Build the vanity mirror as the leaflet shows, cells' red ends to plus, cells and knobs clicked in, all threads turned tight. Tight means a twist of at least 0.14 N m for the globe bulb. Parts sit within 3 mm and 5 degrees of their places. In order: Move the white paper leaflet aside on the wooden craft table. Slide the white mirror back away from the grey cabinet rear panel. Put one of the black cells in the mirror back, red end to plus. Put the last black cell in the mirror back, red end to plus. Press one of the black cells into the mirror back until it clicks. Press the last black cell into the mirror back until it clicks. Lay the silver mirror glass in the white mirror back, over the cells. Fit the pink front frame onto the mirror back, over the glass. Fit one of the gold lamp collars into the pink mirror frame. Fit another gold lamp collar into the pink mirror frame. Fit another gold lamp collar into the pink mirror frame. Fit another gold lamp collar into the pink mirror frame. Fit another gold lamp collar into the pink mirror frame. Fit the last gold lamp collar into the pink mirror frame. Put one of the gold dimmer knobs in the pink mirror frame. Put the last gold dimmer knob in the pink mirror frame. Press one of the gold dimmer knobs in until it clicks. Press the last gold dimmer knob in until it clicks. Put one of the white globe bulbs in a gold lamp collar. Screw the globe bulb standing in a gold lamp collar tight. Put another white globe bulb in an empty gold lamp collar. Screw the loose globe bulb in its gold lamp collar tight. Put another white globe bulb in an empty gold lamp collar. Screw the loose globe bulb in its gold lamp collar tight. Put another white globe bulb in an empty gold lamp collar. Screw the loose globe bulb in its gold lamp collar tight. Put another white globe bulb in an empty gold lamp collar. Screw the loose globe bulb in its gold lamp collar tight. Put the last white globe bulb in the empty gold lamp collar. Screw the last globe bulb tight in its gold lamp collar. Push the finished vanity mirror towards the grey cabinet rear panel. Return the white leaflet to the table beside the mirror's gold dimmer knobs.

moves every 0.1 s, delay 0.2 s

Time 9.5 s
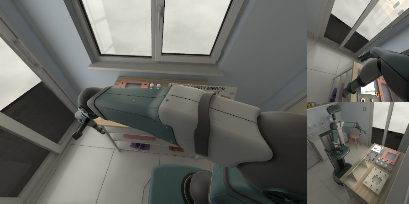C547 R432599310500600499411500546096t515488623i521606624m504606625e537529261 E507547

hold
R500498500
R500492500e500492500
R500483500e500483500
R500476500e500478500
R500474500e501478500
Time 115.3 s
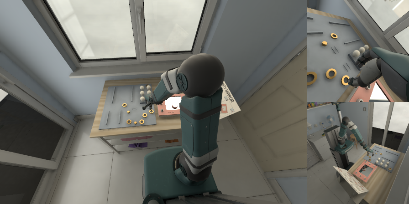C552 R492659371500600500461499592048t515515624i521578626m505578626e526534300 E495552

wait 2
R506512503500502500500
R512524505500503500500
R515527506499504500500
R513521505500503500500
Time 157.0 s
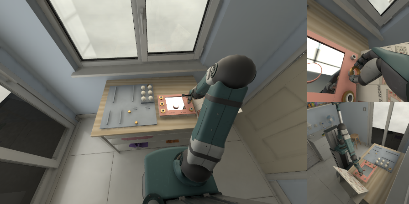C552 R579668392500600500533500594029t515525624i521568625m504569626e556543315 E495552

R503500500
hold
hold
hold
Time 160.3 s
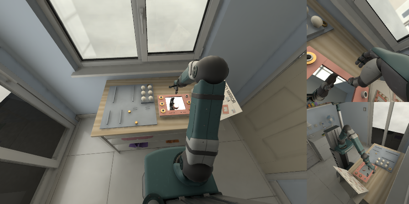C552 R543661419504600501498500600047t515516624i522578625m504578625e541550326 E495552

R444498540501493502500
R445498540502493502500
R445497540502494502500
R445497540501494502500
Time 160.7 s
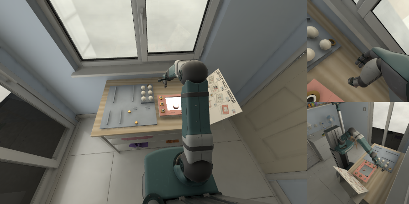C552 R519660436502600501487499599047t515516624i522578625m504578625e532560335 E495552

R445499539501494501500
R449509537501495501500
R456519533501496502500
R468526523
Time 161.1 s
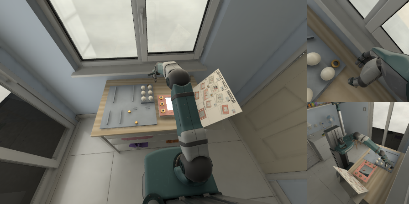C552 R496659452500600502478498597047t515516624i522578625m504578625e523580344 E495552

R481526514501498501500
R491517506
hold
hold
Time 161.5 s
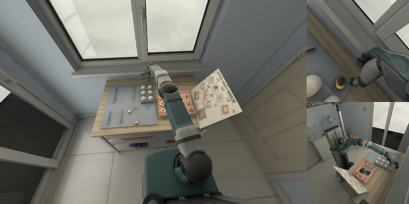C552 R485669461499600502474498597047t515516624i522578625m504578625e518601349 E495552

hold
hold
hold
R501499501
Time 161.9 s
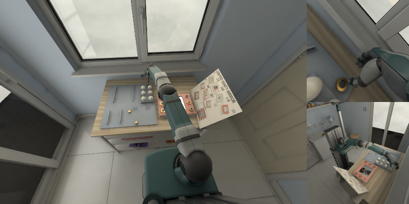C552 R484669461499600503474497597047t515516624i522578625m504578625e518601349 E495552

hold
hold
hold
R500514499501500500500
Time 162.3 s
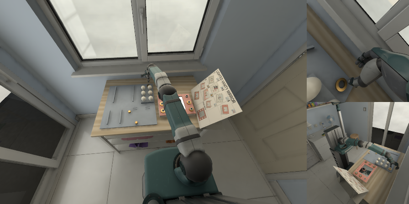C552 R484669461499600503474497597047t515516624i522578625m504578625e518601349 E495552

R500526499
R500528499
R500520500
R500513502502500500500
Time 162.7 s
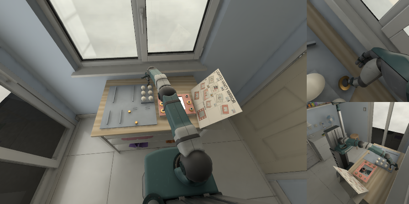C552 R485677461499600503474496597047t515516624i522578625m504578625e518605349 E495552

R500508505504500501500
R499503508505500501500
R499500509505500501500
R500498509506500502500
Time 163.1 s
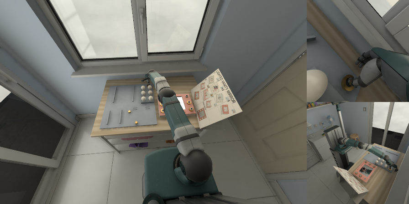C552 R484681463498600508474492596047t515516624i522578625m504578625e518608349 E495552

R500499509506501502500
hold
R500500502
R500499501501500500500
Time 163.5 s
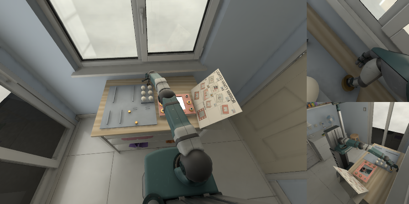C552 R484681466496599515475485596047t515515624i522578625m504578625e519610350 E495552

hold
hold
R502489496498500499500t500501500
R505480491495500498500
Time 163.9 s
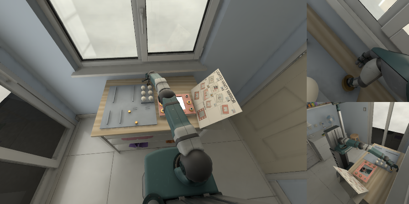C552 R484681467496599515475484596047t515515624i522578625m504577625e519610350 E495552

R508477484491500498500
R509481481488501497500m500503500
R506490486491501498500
R501497494496500499500m501500500
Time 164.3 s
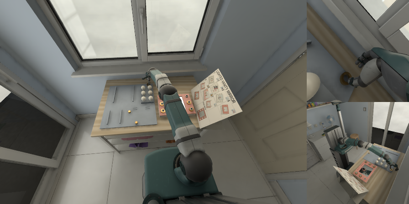C552 R487673460499600502475498597047t515516624i522578625m504578625e519599349 E495552

Rm500499500
hold
R500501500
R497510499500499500500
R494519498t500505500i500496501m500495500
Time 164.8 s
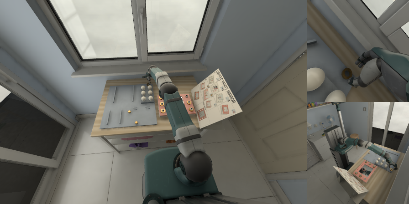C552 R487673459500600500475500597047t515516624i522578625m504578625e519598349 E495552

R494523498499499500500
R498519499t500505500i500495500m500495500
R500511500t500504500i500494500m500495500
Rt500504500i500494500m500495500
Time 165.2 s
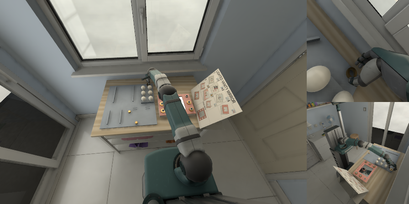C552 R485680458500600499474501597039t515520624i521575626m504574625e518604349 E495552

R500500500t500504500i500495500m500495500
Rt500499500m500501500
Rt500504499m500499499
Rt500509498i499495499m500498499
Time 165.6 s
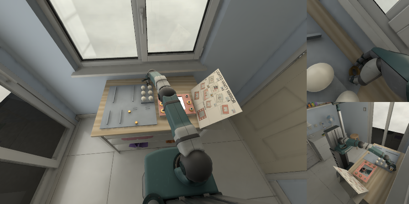C552 R485682458500600500474500597032t515522625i522569626m504569626e518605349 E495552

Rt501512497i499493498m500496499
Rt501511498
R500497500i500492498m500496499
R501483500
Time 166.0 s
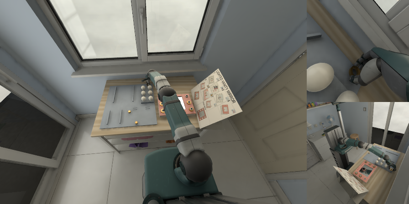C552 R485682458500600500474500597030t515524624i521569626m504569625e518605349 E495552

R502467499
R506456497500501500500
R513454493
R530469485500504500500
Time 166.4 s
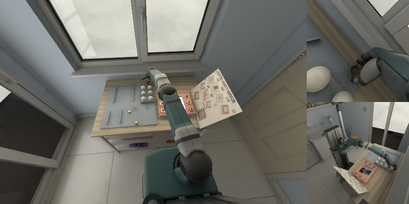C552 R486673458500600500474500597030t515523624i522568625m504569625e519595348 E495552

R546486476500506500500
R556498471500507500500
R558502470499508500500
R559504470499509500500
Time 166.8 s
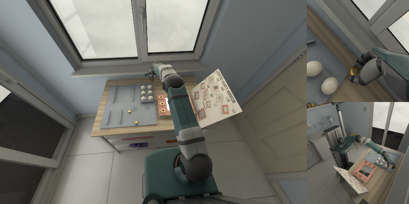C552 R500662450500600501481499598030t515523624i522568625m504569625e527573342 E495552

R560504470499509500500
R560503470499509500500
R560503471499509499500
R560504471499510499500
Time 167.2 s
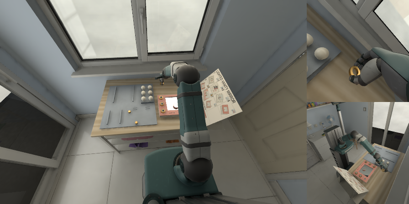C552 R525663438500600500494499600030t515523624i522568625m504569625e537560335 E495552

R560504471499510500500
R560503470499511500500
R560503470500511500500
R559504471500511500500
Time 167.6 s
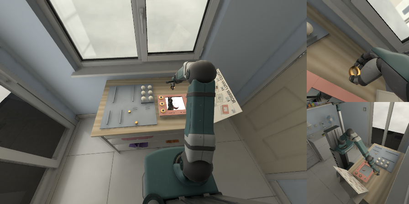C552 R550665426500600500508500600030t515523624i522568625m504569625e547554329 E495552

R555505473499510500500
R546507478499509500500
R534509483500507500500
R520506491
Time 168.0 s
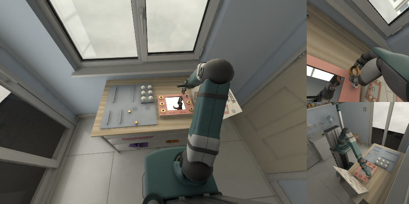C552 R572666414500600500524500597030t515523624i522568625m504569625e555551325 E495552

R508502496
R502500499
hold
hold
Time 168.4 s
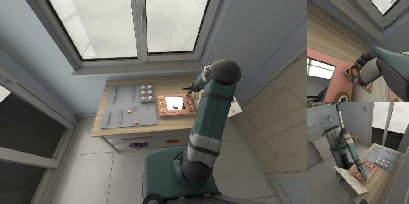C552 R579668411500600500529500596030t515523624i522568625m504569625e558551325 E495552

hold
R500500500500500500500
R500500499
hold
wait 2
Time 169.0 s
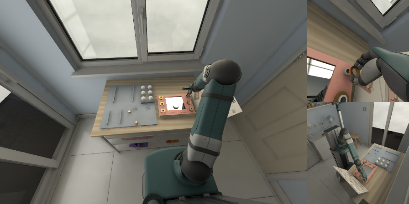C552 R579669410500600500529500596030t515523624i522568625m504569625e558551325 E495552

R495502502500499500500
R490505503500497500500
R490506502
R494506501500498500500
R497506501
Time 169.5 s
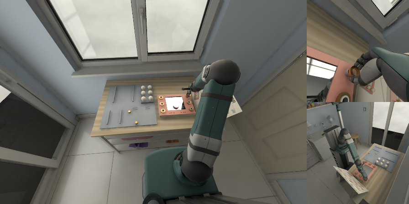C552 R577670411500600500526500596030t515523624i522568625m504569625e557552326 E495552

R499507501
R500509500
R500510499500500500500t501508499i499494499m500498500
R500507500t500503500i500498500m500499500
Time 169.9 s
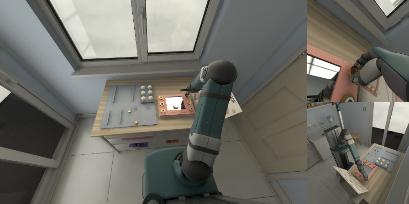C552 R576673411501600500525500597030t515523624i522568625m504569625e557554327 E495552

Rt500499500i500501500m500501500
R500500500t500497500i500503500m500503500
Rt500495500i500505500m500505500
Rt500495500i500506500m500506500
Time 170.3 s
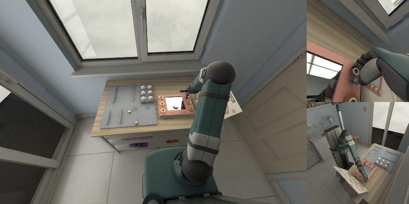C552 R576675411501600500525500597034t515521625i522570626m504570625e557555328 E495552

Rt500497500
Rt500499500
hold
hold
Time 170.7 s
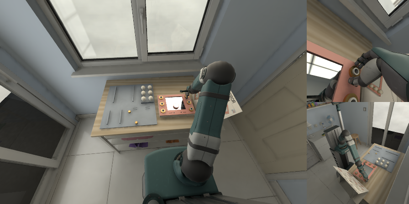C552 R576675411501600500525500597044t515517625i522576626m504576625e557555328 E495552

hold
R495484497500499500500t500506500i500494500m501495500
R486471492500498500500
R468474481500495500500t500506500i500494500m500495500
R451487472499492500500m500499500
R443496468500490500500t501506499i499495499m500498500
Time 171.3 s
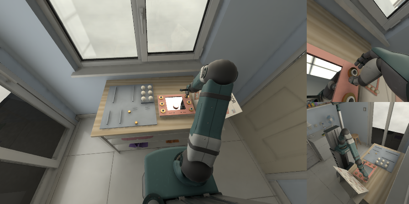C552 R572668409501600500523500597034t515522625i522571626m504572625e553548322 E495552

R440499467500489500500t500502500i500498500
R439500466499488500500t500499500i500501500
R439500466499487500500t500498500i500502500
R438501466500486501500
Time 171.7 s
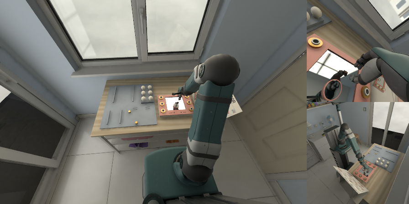C552 R549666395501600500508500600027t515526624i521567625m504570625e544541314 E495552

R437501466500485501500
R437501466499485501500
R436500465499484501500
R436500465499483501500
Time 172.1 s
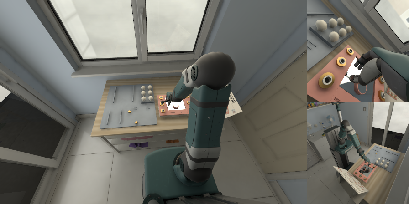C552 R524666381501600501488500599029t515525624i521569625m504569625e535537307 E495552

R436500465500482501500
R437501465500482501500
R437501465500482501500
R437500465499482501500
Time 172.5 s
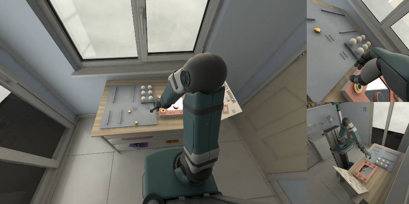C552 R499666366501600500464500593029t515525624i521569625m504569625e526535302 E495552

R439501466499483501500
R448503470499485501500
R459504477500489501500
R476503486500494501500
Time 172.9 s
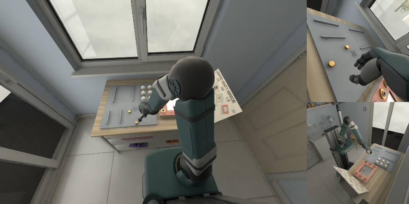C552 R475666352501600500442500581029t515525624i521569625m504569625e518536298 E495552

R489501494
hold
hold
hold
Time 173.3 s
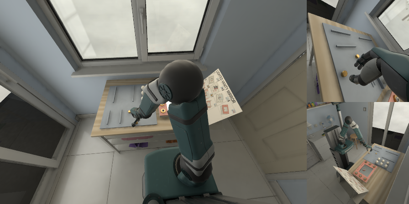C552 R467667348500600500436500576029t515525624i521569625m504569625e515536297 E495552

hold
hold
R499500500
hold
hold
